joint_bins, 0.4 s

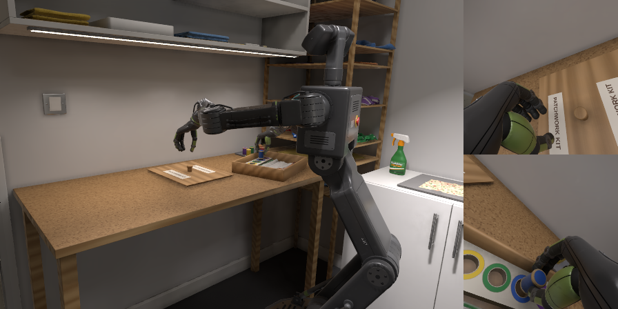R joints -1 43 6 122 28 -73 25, 459 -372 73, 18 -4 -98, 97 -14 18, 23, tips 15 25 124, 24 63 126, 6 63 125, -10 43 56, -22 42 51. L joints 80 17 -79 73 47 -75 62, 640 57 136, 0 0 -100, -100 -8 0, 31, tips 15 -24 124, 21 -70 125, 4 -70 126, -13 -70 122, -27 -72 109. Torso joints 463. Base. Camera -270 1279 453, 47 -85 -22, -87 -49 3

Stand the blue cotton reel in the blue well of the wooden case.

126 126 127 126 127 130 128 20 128 128 128 128 128 128 128 128 128 128 128 128 128 128 128 128 128 128 128 128 128 128 83 128 128 128 128 128 128 128 128 128 128 128 128 128 128 128 128 128 128 128
